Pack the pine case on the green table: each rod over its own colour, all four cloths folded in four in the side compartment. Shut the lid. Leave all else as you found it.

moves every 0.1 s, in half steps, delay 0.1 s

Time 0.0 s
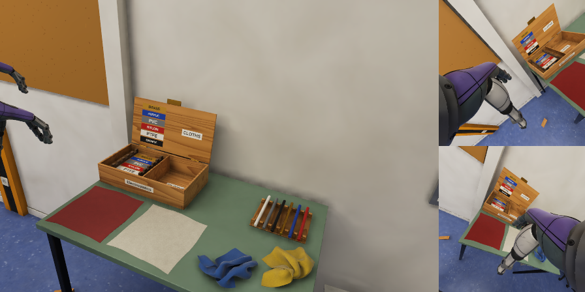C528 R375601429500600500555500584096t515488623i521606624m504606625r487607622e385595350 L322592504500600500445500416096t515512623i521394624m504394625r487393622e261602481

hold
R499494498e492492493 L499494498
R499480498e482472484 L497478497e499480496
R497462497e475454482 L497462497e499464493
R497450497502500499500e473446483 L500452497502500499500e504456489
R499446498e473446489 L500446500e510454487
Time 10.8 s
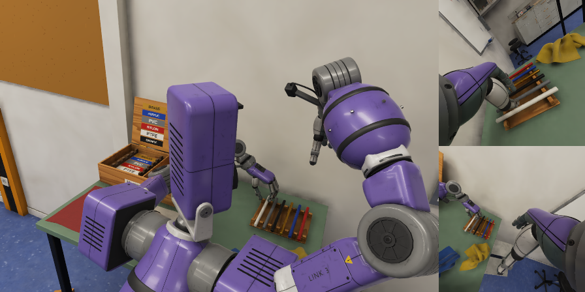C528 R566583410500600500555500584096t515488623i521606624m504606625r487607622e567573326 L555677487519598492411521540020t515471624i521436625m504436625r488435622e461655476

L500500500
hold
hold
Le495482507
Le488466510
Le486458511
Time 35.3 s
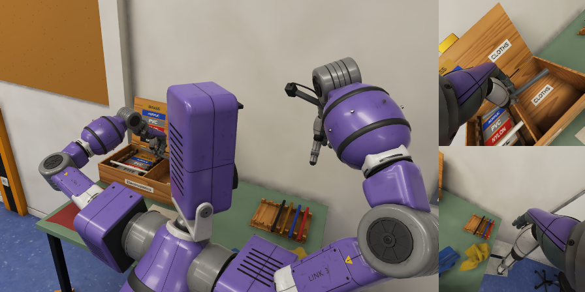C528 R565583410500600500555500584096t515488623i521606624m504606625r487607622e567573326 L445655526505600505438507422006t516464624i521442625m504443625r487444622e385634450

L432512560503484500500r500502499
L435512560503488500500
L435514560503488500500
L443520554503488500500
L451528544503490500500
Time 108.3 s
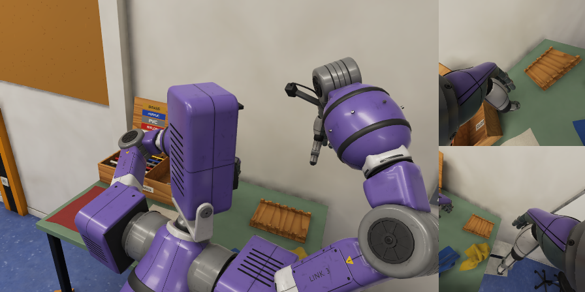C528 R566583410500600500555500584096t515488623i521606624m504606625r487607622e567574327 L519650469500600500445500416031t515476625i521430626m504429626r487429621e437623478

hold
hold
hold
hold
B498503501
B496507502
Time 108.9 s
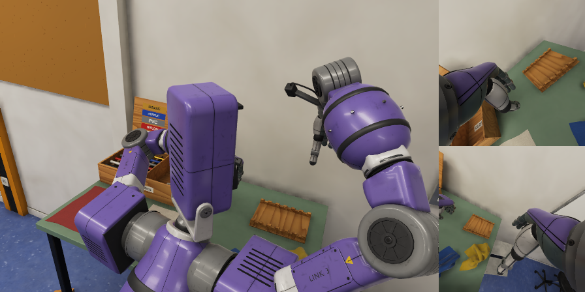C528 R565583410500600500555500584096t515488623i521606624m504606625r487607622e567574327 L521650468500600500445500416031t515476625i521430626m504429626r487429621e440622478

B494511503
B491515504
B489519505
B487522506
B485525507
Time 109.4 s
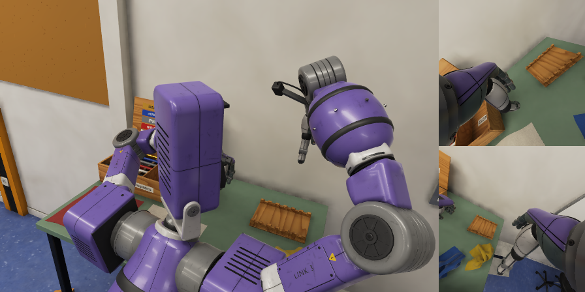C528 R558583411500600500554500584096t515488623i521606624m504606625r487607622e560574328 L512650469500600500446500416031t515476625i521430626m504429626r487429621e431622478

B483528508
B482531509
B480534510
B479536510
B479536510
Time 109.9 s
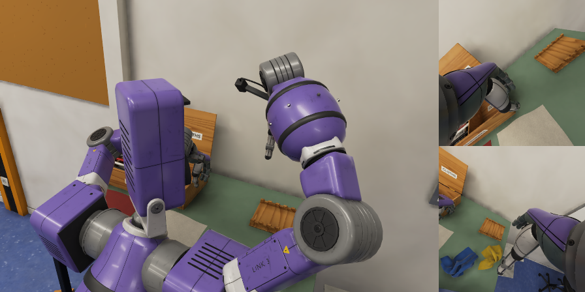C528 R538583415500600500551500586096t515488623i521606624m504606625r487607622e542574331 L490650471500600500449500414031t515476625i521430626m504429626r487429621e409622477

B478537511
B477538512
B477538511
B477538511
B478538510
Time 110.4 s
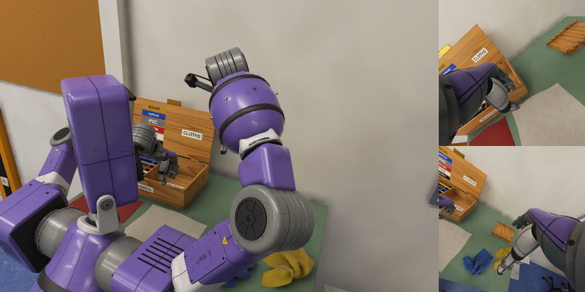C528 R511583418500600500547500588096t515488623i521606624m504606625r487607622e520574335 L462650472500600500452500412031t515476625i521430626m504429626r487429621e381622475

B479537510
B480534510
B480533510
B482530509
B484528508
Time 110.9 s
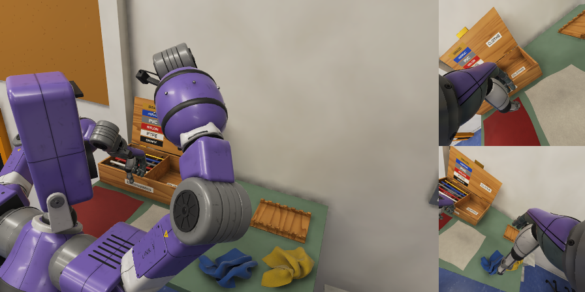C528 R486583420500600500544500590096t515488623i521606624m504606625r487607622e498574338 L435650473500600500456500410031t515476625i521430626m504429626r487429621e354622472

B486525507
B487522506
B489518505
B492514504
B494510503
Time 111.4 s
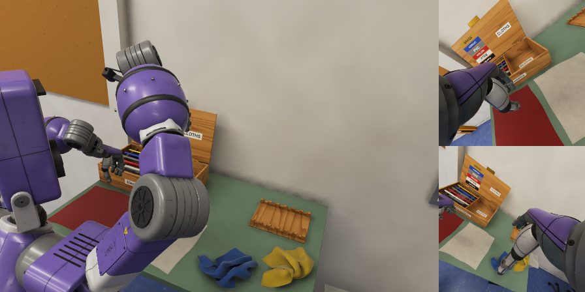C528 R470583421500600500542500591096t515488623i521606624m504606625r487607622e484574339 L417650472500600500458500409031t515476625i521430626m504429626r487429621e336622470

B496506502
hold
hold
hold
hold
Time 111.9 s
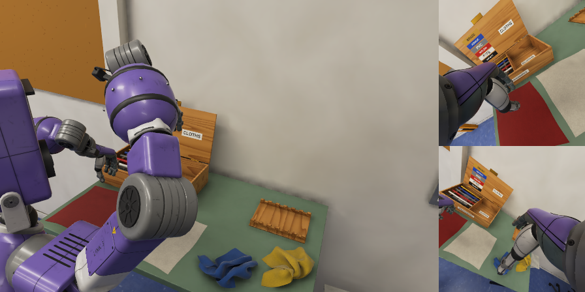C528 R466583421500600500541500591096t515488623i521606624m504606625r487607622e481574339 L413650472500600500459500409031t515476625i521430626m504429626r487429621e332622469

hold
hold
hold
hold
hold
R500500500504502505500
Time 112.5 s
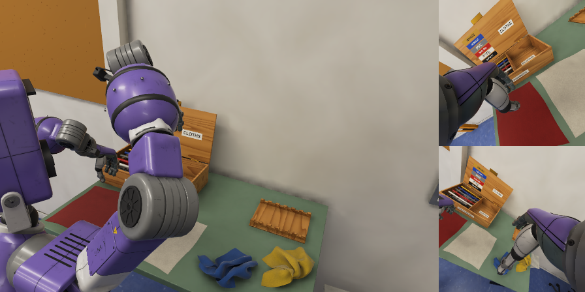C528 R466583421500600500541500591096t515488623i521606624m504606625r487607622e481574339 L413650472500600500459500409031t515476625i521430626m504429626r487429621e332622469

R498498501506506511500
R497498500509508518500e503506485
R497496500514510527500
R496492498519514536500e510516471
R496488498522518544500e510518464
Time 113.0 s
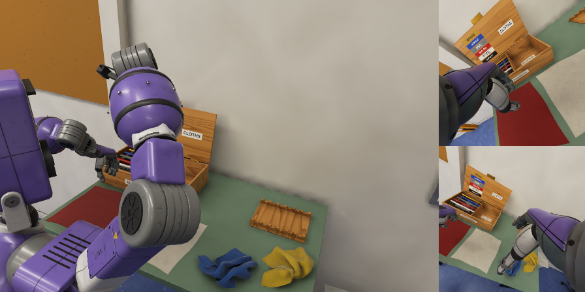C528 R465583422487599507546500589096t515488623i521606624m504606625r487607622e482575336 L413650472500600500459500409031t515476625i521430626m504429626r487429621e332622469

R494484499523520551500e513524462
R494478499525522562500e517530461
R497472500525524572500e519536459
R500462497526526584500e522544457
R505452493527524594500e525550457
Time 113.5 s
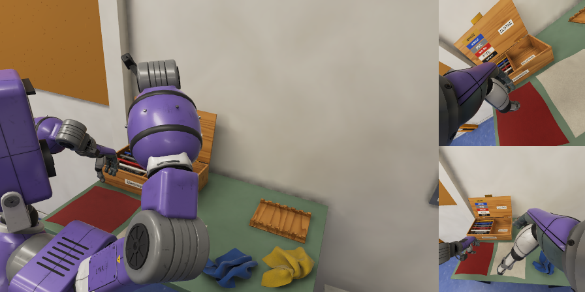C528 R462577422444576533561510579096t515488623i521606624m504606625r487607622e486582326 L413650472500600500459500409031t515476625i521430626m504429626r487429621e332622469

R514442489524522604500e526556459
R526436487522520616500e528562462
R539434484518514624500e531566468
R553438480513506631500e531570475
R567446482508500637500e533574484
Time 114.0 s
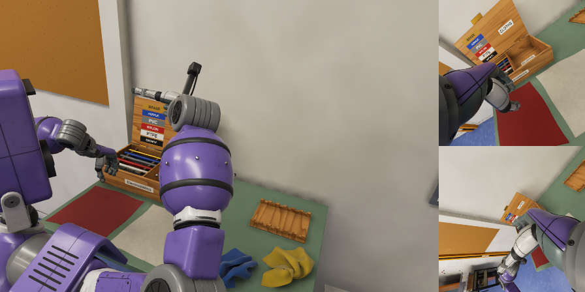C528 R466557420418489556543551574096t515488623i521606624m504606625r487607622e493598316 L413649472500600500459500409031t515476625i521430626m504429626r487429621e332622469

R581458486503490644500e533574494
R592474493498480648500
R596496505494472652500
R592520521489462652500
R578544540485454651500
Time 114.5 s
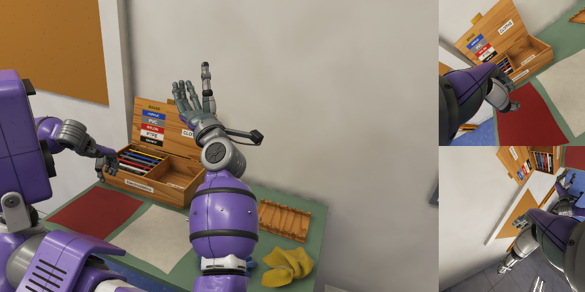C528 R492545417490415551452549572096t515488623i521606624m504606625r487607622e502617315 L413650472500600500459500409031t515476625i521430626m504429626r487429621e332622469

R559566560481448652500
R530582576476446645500
R500598590470442642500
R470604593466444633500
R445610591461450627500
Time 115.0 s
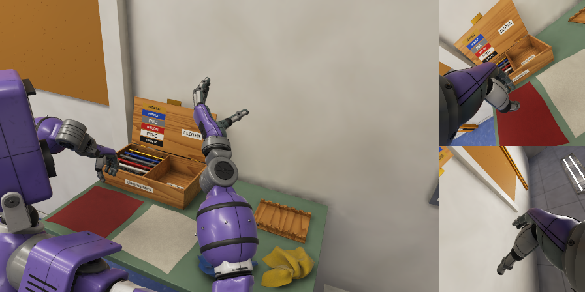C528 R506566436552469580419453534096t515488623i521606624m504606625r487607622e511633328 L413650472500600500459500409031t515476625i521430626m504429626r487429621e332622469

R421610584455458616500e517518576
R410608573452466606500e509474549
R400602557448474595500e507470551
R396604543445482585500e505480563
R404608528442494572500e502482563
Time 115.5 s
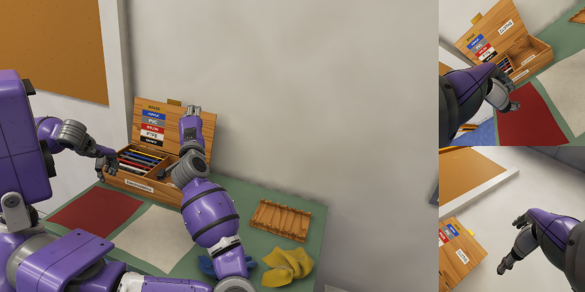C528 R483598457509546588485413547096t515488623i521606624m504606625r487607622e515636348 L413650472500600500459500409031t515476625i521430626m504429626r487429621e332622469

R433618515439506555500e499480552
R477630500435518531500e498482535
R522628485438524509500e500482513
R541618472442526498500e501486502
R544602465448524496500e499488498 Le502498499
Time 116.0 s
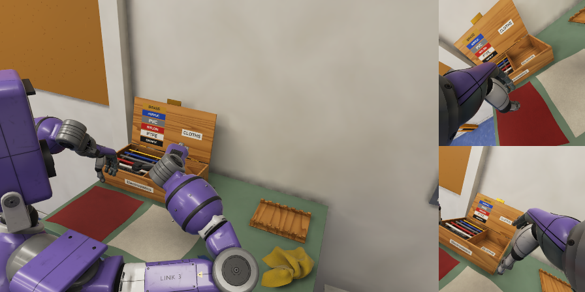C528 R470633459488585551524453585096t515488623i521606624m504606625r487607622e515632359 L413650472500600500459500409031t515476625i521430626m504429626r487429621e332622469

R537588463453520496500e499490498
R531574459458518495500e499488498
R529560459464516493500e498490501
R522546464471512495500e498494501
R517536471476510496500e500496500
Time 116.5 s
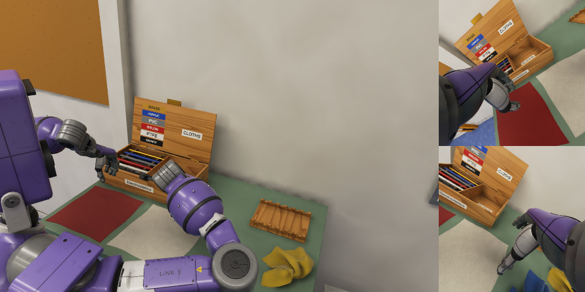C528 R480656447498599514540488591096t515488623i521606624m504606625r487607622e515629358 L413650472500600500459500409031t515476625i521430626m504429626r487429621e332622469

R514524479483508498500
R507512487490504498500
hold
hold
hold
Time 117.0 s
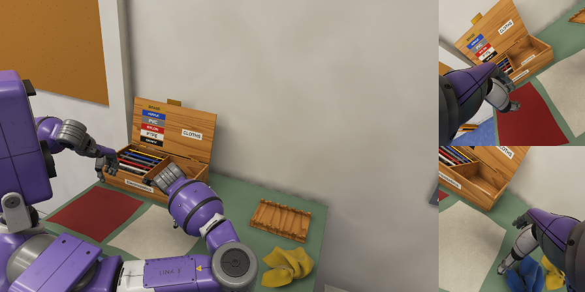C528 R483662441500600500545500589096t515488623i521606624m504606625r487607622e515629358 L413650472500600500459500409031t515476625i521430626m504429626r487429621e332622469

R500504500t500504501i500496501m500496500r500496500 L506506498t500501500i500499500m500499500r500499500
R500506500t500510501i500490501m500490500r500490500 L515514496
R501510502t500511501i500488501m500488500r500488500 L523522494500502500500
R501512502t500513500i500488500m500488500r500488500 L528526493t500501500
R500514500498500501500t500512500i500489500m500488500r500488500 L531530491
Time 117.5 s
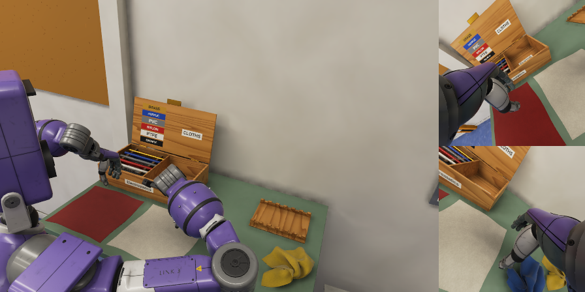C528 R483664442500600500545500589082t515498624i521594626m504596625r488596622e515629358 L417653471500600500458500409033t515477625i521429626m504428626r487429621e335623469

R500514500t500512500i500489500m500488500r500488500 L531530491
R500514500t500513500i500488500m500488500r500488500 L531530491500502500500
R500512500t500512500i500488500m500488500r500488500 L531530491
R500512500t500510500i500489500m500489500r500489500 L531530491500502500500
R500514500t500502500i500495500m500495500r500495500 L531530491
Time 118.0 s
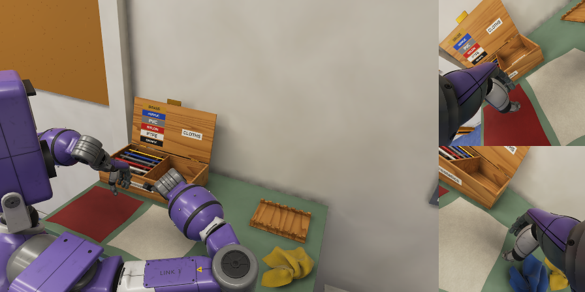C528 R483667441500600499545501589045t515517624i521576626m504577625r488577622e515631358 L425661468500600500457500410034t515478625i521429626m504428626r487429621e343627471

R500514500t500502500i500497500m500496500r500496500 L529530492
R498512501t500503500 L529528492500502500500
R500512500t500505499i500496499r500499500 L529530492
R500514500t500501500i500499500 L525534493
R500518500t500501500 L519532495
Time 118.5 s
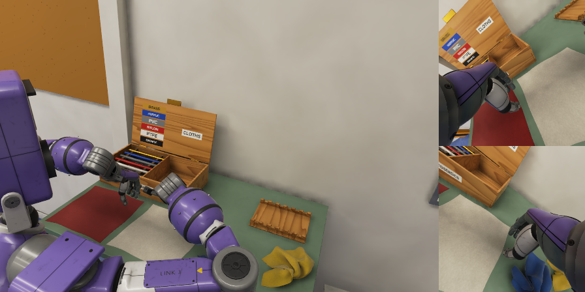C528 R483671442500600500545500589033t515523624i521570625m504571625r488572622e515632358 L433669466499600500456500410034t515478625i521429626m504428626r487429621e351631472

R500520500i500502500 L515532496e508508501
R500524500i500501500 L510528497e506508501
R499524498 L506524498502502499500
R500526500 L506524498
R500528500 L503524497
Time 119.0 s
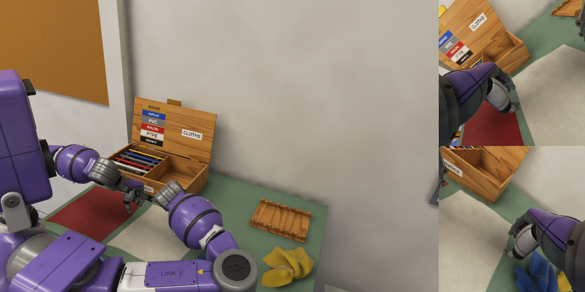C528 R483677441500600500545500589034t515523624i521571625m504571625r488572622e515634357 L436677465500600500455500411034t515478625i521429626m504428626r487429621e355634472

R500526500 L502524499
R500526500 L500526500
R500526500 L500526500
R500526500 L500526500
R499526498 L500526500
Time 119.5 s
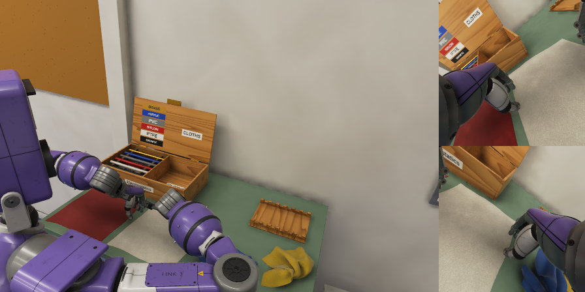C528 R483684442500600500545501589034t515523624i521572625m504571625r488572622e515636357 L436684465500600500455500411034t515478625i521429626m504428626r487429621e355638472

R500526500 L500526500
R500526500e500502500 L500526500
R500524500 L500526500
R500520500 L500522500
R500516500 L500516500
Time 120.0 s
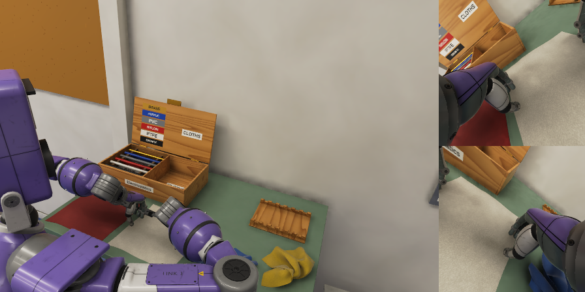C528 R483691441500600500545500589034t515523624i521572625m504571625r488572622e515638357 L436691465500600500455500411034t515478625i521429626m504428626r487429621e355642472

R500508500
hold
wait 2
R500502500 L500502500
R500504500 L500506500
R500506500 L500506500
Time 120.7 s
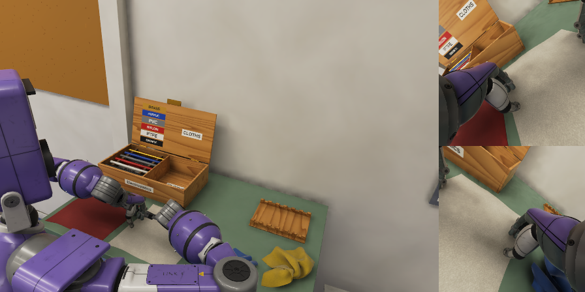C528 R483692441500600500545500589034t515523624i521572625m504571625r488572622e515639357 L436692465500600501455501411034t515478625i521429626m504428626r487429621e355644472

R500506500 L500506500
R500506500 L500506500
R500506500 L500506500
R500506500 L500506500
R500506500 L500506500
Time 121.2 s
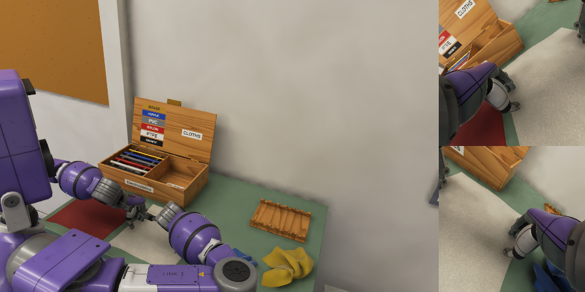C528 R483694442500600500545500589034t515523624i521571625m504571625r488572622e515640357 L436694465500600501455501411034t515478625i521429626m504428626r487429621e355645471

L500508500498500501500
R500508500 Li500499500
Li500499499
Lt501500500
L500506500
hold
Rt500502500i500498500m500498500r500497500 Lt501497500i500501501m500503500r500502500
R502506499t500505499i500497500m500499500r500494500 Lt501495499i500501500m500501499r500505500
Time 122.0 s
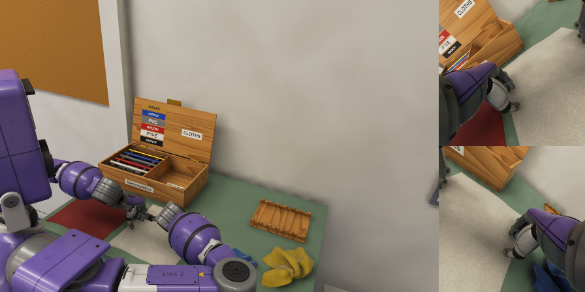C528 R483694442500600500545500589034t515522624i521571625m504571625r488572622e515640357 L436694465500600500455500411034t515478624i521428625m504429625r487429621e355645471

Rt501515497i500492499m500496499 Lt501485497i500506499m500504499
Rt502524493i500487497m500494498r500496500 Lt502477493i500512497m500507498r500504500
Rt502522493i500487496m500493498r500497500 Lt502478493i500512497
R499504498t501515495i500490497m500494499r500496500 L499504498t502485495i500511498m500506499r500502500
Rt498485506i500506503m500502502r500501500 L500504500m500505499r500503500
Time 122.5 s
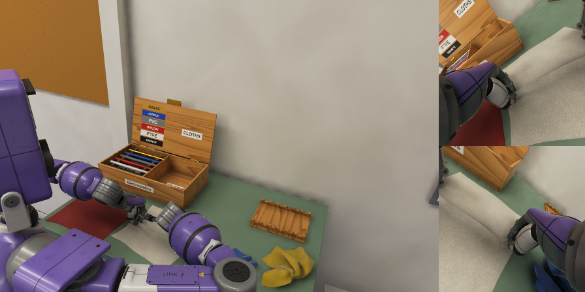C528 R483694442500600500545500589000t517546618i521558622m504564623r488565622e515640357 L437694465500600500455500411001t517454618i521440623m504436623r487434621e355645471

R500502500t499487506i500505503m500503502r500498500 L500504500t500498500m500503500r500504500
R500504500t499483505i500508502m500504502r500502500 Lt499501502i500502500r500504500
R501500502i500507502m500503502 L501500502t499504503i500501501m500500502r500504500
Rt499490502i500508502 Lm500500501
Rt499492502i500506502 L500502500t500502501i500502500m500502500r500503500
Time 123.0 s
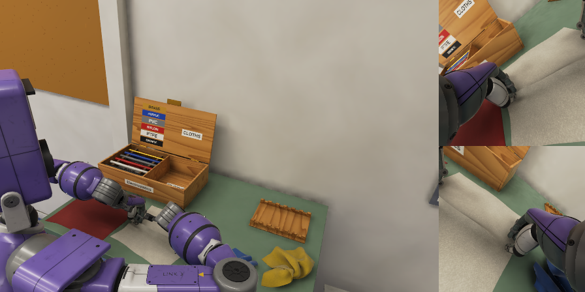C528 R483694442500600500545500589019t515531624i521564625m504565625r488565622e515640357 L437694465500600500455500411000t516455620i521441624m504440624r487440621e355645471

Rt500498500 Lt500499500i500503499m500503500r500503500
R500504500t500498500
Rt500499500 Lm500501500
Rt500501500i501503500 Lt499502501i500501500r500501500
Rt500501500i501501500m500500501r500499500 Lt499505502i500499501m500499501
Rt500505500i500494500m500495500r500495500 Lt500498500i499503500m500501500
Rt500505500i500495500 L500504500t501489496i499508498m500504499r500501500
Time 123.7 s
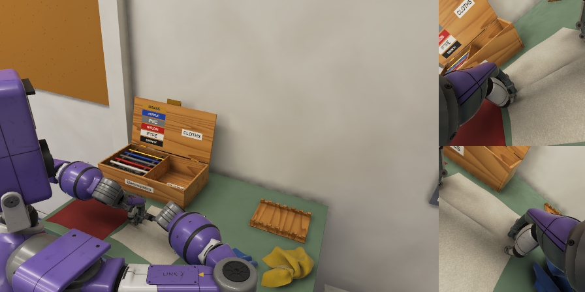C528 R483694442500600500545500589023t515528624i521566626m504565626r488565622e515640357 L437694465500600500455500411001t516458622i521442624m504442624r487444621e355645471

Rt500505500i500494500m500494500r500495500 L500506500t502483493i499511496m500506498
Rt500505500i500493500m500494500r500494500 Lt502484493i500511496r500502500
R500506500t500505500m500494500 Lt502485493m500504499r500502500
Rt500505500i500493500m500494500r500494500 Lt502485493i499512496
Rt500506499i500493499m500494499r500494500 Lt502485493m500504498
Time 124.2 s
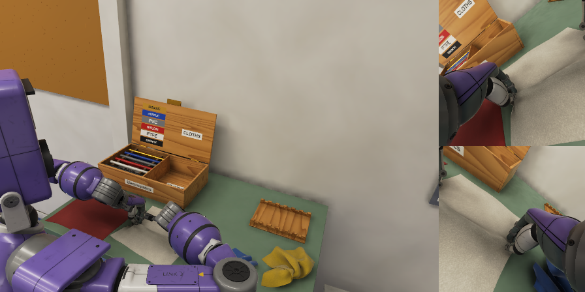C528 R483694442500600500545500589008t515534625i521557626m504557626r488556622e515640357 L437694465500600500455500411000t516454621i521443624m504446624r487446621e355645471

Rt500507499i500493499m500493499r500494500 Lr500501500
R502506499t500504499i500493498m500499499r500494500 Lt502484493i500512495m500504498r500502500
Rt500508497i499495498m500497498r500495500 L498506501
Rt501516494i499491496m500496498
Rt502525490i498486494m500492497 Li499513495m501504498
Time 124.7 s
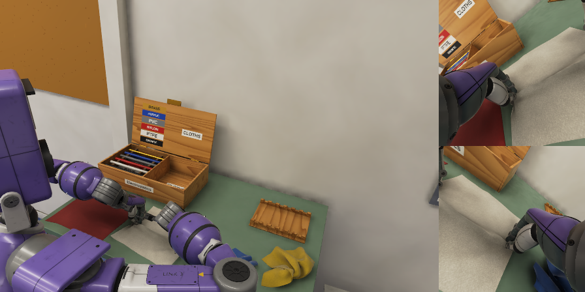C528 R483694442500600500545500589000t516538624i521551625m504553625r487548622e515640357 L437694465500600500455500411000t516454621i522443625m504446623r487448621e355645471

Rt503525489i498485493 L500504500
R502506499
Rt504520491
Rt503513494i495493497 L498506501
hold
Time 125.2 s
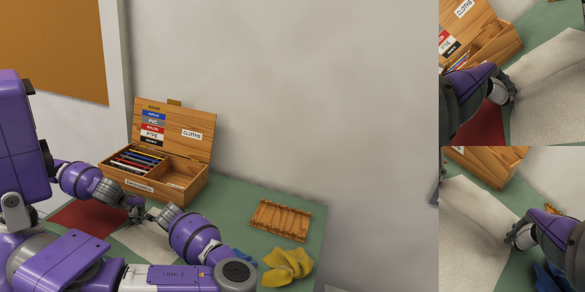C528 R483694441500600500545500589000t515550620i524544623m504549624r487547622e515640357 L437694465500600500455500411000t516453621i522443625m504446623r487448621e355645471

R501504502i496492496m501496498
Rt505513494i499488495
Ri499489495
R500506500
Rt506514493
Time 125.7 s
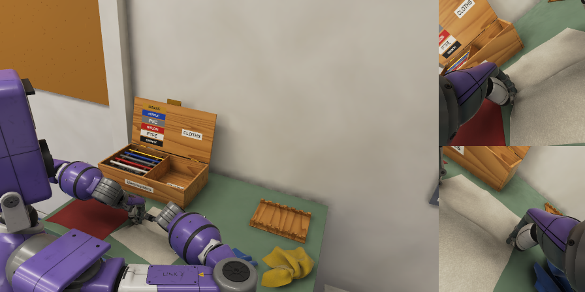C528 R483694442500600500545500589000t512550620i520546624m503550624r487547622e515640357 L437694465500600500455500411000t516453621i522443625m504446623r487448621e355645471

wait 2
R500500500
R500492500
R501488502m501494497
R501486502
hold
R500496500
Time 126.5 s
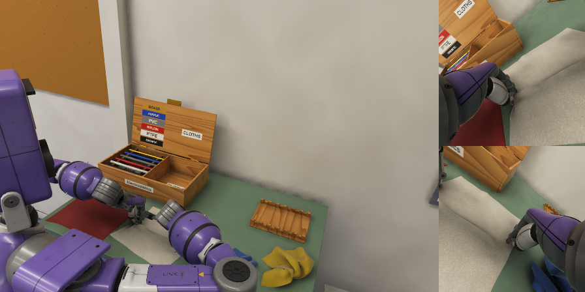C528 R483692442500600500545500589000t512550620i520546624m503551624r487547622e515639357 L437694465500600500455500411000t516453621i522443625m504446623r487448621e355645471

Rt505510495i500492496m501495498r500504500
Rt503502499i501497499m501498500
Rt502497500i502500500m500499500
R497500497502502499500t501490501i502507502m500505501r500507500
R497500493t500479503i502517504m499512502r500516500
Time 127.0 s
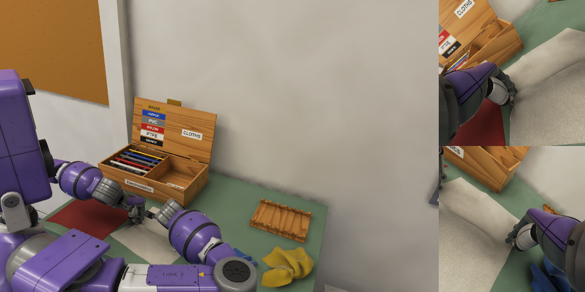C528 R483692441500600500545500589000t513550620i522547624m503550625r488550622e515639357 L437694465500600500455500411000t516453621i522443625m504446623r487448621e355645471

R495500491502502499500t499472503i503527504m499519503r500520500
R495500491504504499500t500472503i503523503m498521503r500513500
R495500491i501517500m501513500r500509500
R495500491502504499500t501494500i499508499r500505500
R495498494502504499500t501499501i498508499
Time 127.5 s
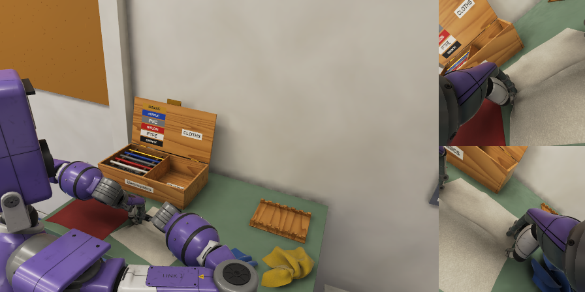C528 R482691439501600502547497588035t512520623i525569628m502572627r487570622e515639355 L437694465500600500455500411000t516453621i522443625m504446623r487448621e355645471

R495500494502504499500t501500501i498502498
R498502494502502499500t501501501m500500499
R497506497i499499499
R499506498i499499500
R500508500t501501500
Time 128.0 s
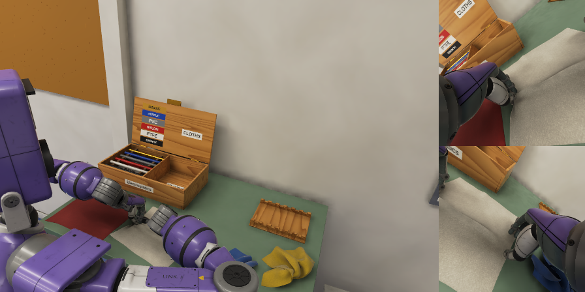C528 R481692437502600504549496587040t513519624i522574626m503574626r487574622e515640355 L437694465500600500455500411000t516453621i522443625m504446623r487448621e355645471

Rt501501501m501500500
Ri499500499
hold
Rt501500500
hold
hold
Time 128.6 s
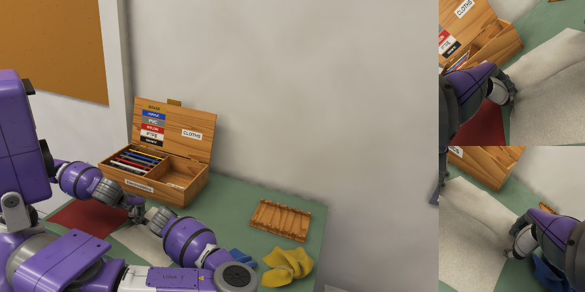C528 R481693437502600504549496587038t515520624i521574625m504574625r487574622e515640355 L437694465500600500455500411000t516453621i522443625m504446623r487448621e355645471

hold
R498504501
R498506501
R501508502
R501508502
R500508500
R500510500
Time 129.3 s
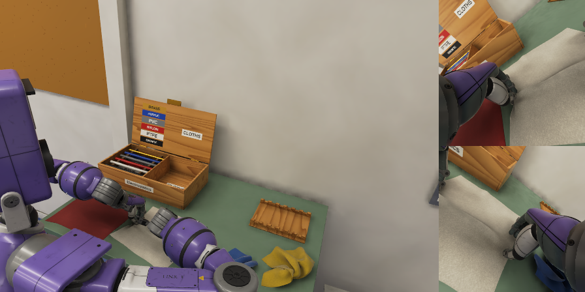C528 R481694438502600504549496587039t515520624i521574625m504574625r487574622e515641355 L437694465500600500455500411000t516453621i522443625m504446623r487448621e355645471

hold
R503508500
R503506500
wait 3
R501508502498500501500
R501508502496500501500
hold
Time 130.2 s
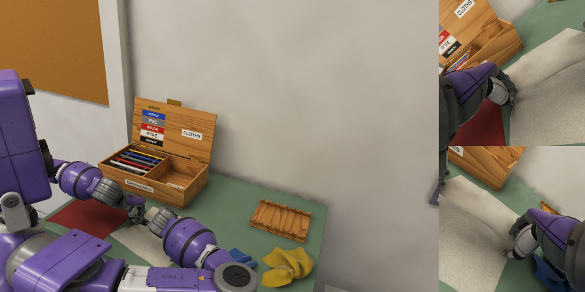C528 R481694438501600503549497587039t515520624i521574625m504574625r487574622e515641355 L437694465500600500455500411000t516453621i522443625m504446623r487448621e355645471

hold
hold
Rt500501500
R500508500
hold
Rt500501501
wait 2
Rt501500500
hold
R503508500498502501500
hold
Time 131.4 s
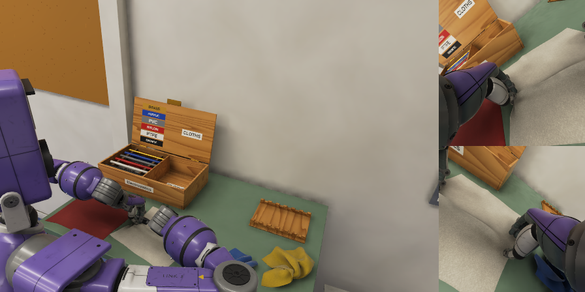C528 R481694438501600502549498587038t515521625i521574625m504574625r487574622e515641356 L437694465500600500455500411000t516453621i522443625m504446623r487448621e355645471

R501508502500500500500
R500508500
hold
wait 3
R502508499498500501500
hold
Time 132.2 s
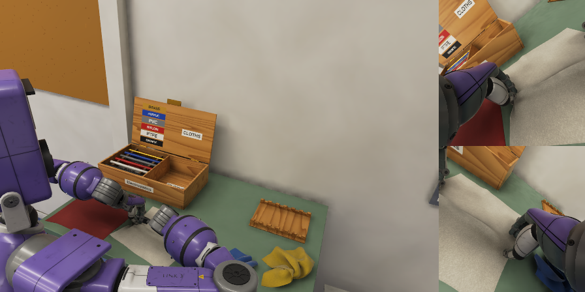C528 R481694438500600501549499587038t515520624i521574625m504574625r487574622e515640356 L437694465500600500455500411000t516453621i522443625m504446623r487448621e355645471

R501506502498500501500
hold
Rm499500500
R502508499
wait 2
Rm500500501
Rt500506500i500496501m500496501r500494500
Ri500496500
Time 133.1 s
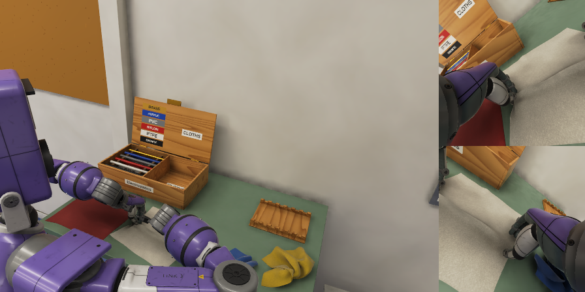C528 R481694438499600500549501587038t515520625i521574625m504573625r487574622e515640356 L437694465500600500455500411000t516453621i522443625m504446623r487448621e355645471

Ri500495500m500495500r500494500
R499508498t500505500i500493500m500495500r500494500
Rt500505500m500495500r500494500
Rt500505500i500494500m500495500r500494500
Rt500506500i501493500m500495500r500494499
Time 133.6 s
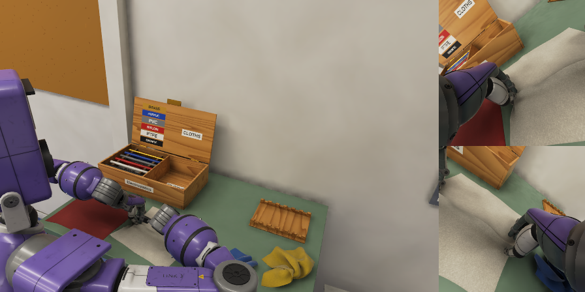C528 R481694438499600500549500587025t515526625i520566626m504566625r487564622e515640356 L437694465500600500455500411000t516453621i522443625m504446623r487448621e355645471

R502506499t500506500i501493500m500495500r500494499
Rt500507500i500493500m500495500r500494500
Rt500507499i500493499m500495500r500495500
R500508500t500507499i500493499m500495500r500495500
Rt500507500i500494500m500495500r500495500
